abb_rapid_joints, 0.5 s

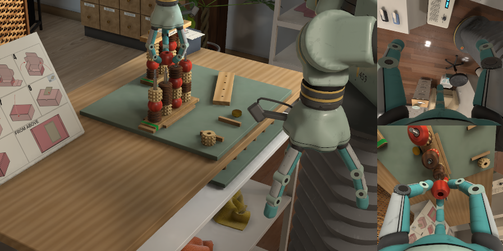R joints 105 67 -101 92 -121 113 83, 474 -449 206, -1 1 -100, 9 100 0, 33, tips 0 -24 145, 22 13 145, -22 12 145. L joints -22 126 28 115 -87 93 -81, 390 357 310, 0 0 -100, 0 -100 0, 142, tips 0 82 147, 71 -41 147, -71 -41 147. Torso joints 426. Base. Camera 731 1064 826, -19 -86 -48, -98 19 3
T_ROB_R: MoveAbsJ [105.1,66.7,-101.3,92.3,-120.7,113.1,83.3], vmax, fine, tool0;
T_ROB_R: g_MoveTo 33.4;
T_ROB_R: Set_thumb [0.0,-24.1,145.5];
T_ROB_R: Set_index [21.7,12.6,145.5];
T_ROB_R: Set_middle [-21.6,12.5,145.3];
T_ROB_L: MoveAbsJ [-22.3,126.2,28.2,114.6,-86.8,92.9,-80.7], vmax, fine, tool0;
T_ROB_L: g_MoveTo 142.1;
T_ROB_L: Set_thumb [0.0,82.0,146.6];
T_ROB_L: Set_index [71.1,-41.0,146.5];
T_ROB_L: Set_middle [-71.1,-41.0,146.5];
Set_torso [426.0];
Set_base [0.0,0.0,0.0];

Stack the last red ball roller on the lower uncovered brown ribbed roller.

T_ROB_R: MoveAbsJ [103.8,66.8,-101.1,92.1,-120.9,111.5,84.2], vmax, fine, tool0;
T_ROB_R: g_MoveTo 18.7;
T_ROB_R: Set_thumb [0.0,-9.0,138.5];
T_ROB_R: Set_index [0.7,1.7,135.4];
T_ROB_R: Set_middle [-2.2,-0.3,135.1];
Set_base [0.2,-0.1,0.0];
